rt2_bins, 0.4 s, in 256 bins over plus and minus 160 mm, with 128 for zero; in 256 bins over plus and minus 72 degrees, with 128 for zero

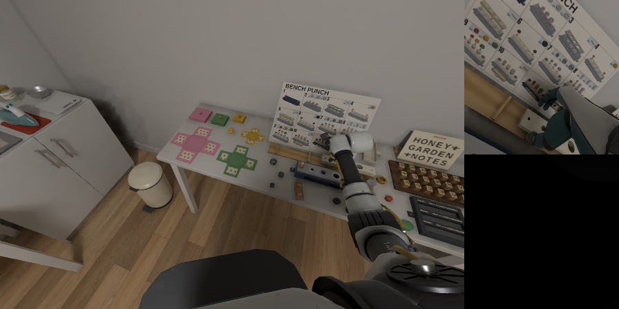R 523 -555 872, 2 -2 -100, 87 -50 3, 53, tips 15 12 124, 24 81 125, 6 81 125, -10 41 66, -21 39 59. Base. Camera 70 -19 1517, 63 -10 -77, -17 -99 0

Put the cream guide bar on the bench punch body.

0 129 129 128 128 128 128 114 128 128 128 128 128 128 128 128 128 128 128 128 128 128 128 118 109 128
